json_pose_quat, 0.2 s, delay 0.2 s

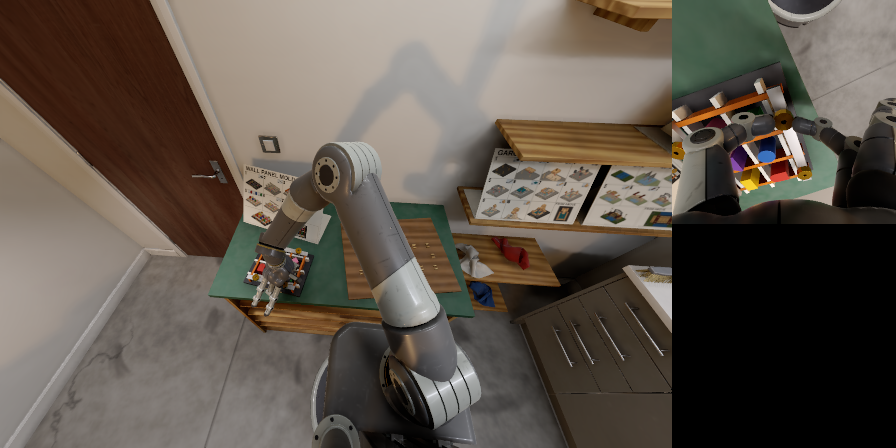R 350 406 920, -5 3 -100, -87 49 6, 20, tips 0 -23 157, 30 121 160, 0 20 159, -30 126 156. Base. Camera 14 164 1791, 60 6 -79, 9 -100 0
{"arm": {"position": [0.350, 0.406, 0.920], "rotation": [0.012, 0.503, -0.864, -0.026], "gripper": 0.020, "thumb": [0.000, -0.023, 0.157], "index": [0.030, 0.121, 0.160], "middle": [0.000, 0.020, 0.159], "ring": [-0.030, 0.126, 0.156]}, "base": [0.000, 0.000, 0.000]}

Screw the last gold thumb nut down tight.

{"arm": {"position": [0.349, 0.407, 0.919], "rotation": [0.003, 0.087, -0.996, -0.029], "gripper": 0.005, "thumb": [0.000, -0.009, 0.150], "index": [0.030, 0.126, 0.156], "middle": [0.000, -0.002, 0.147]}}
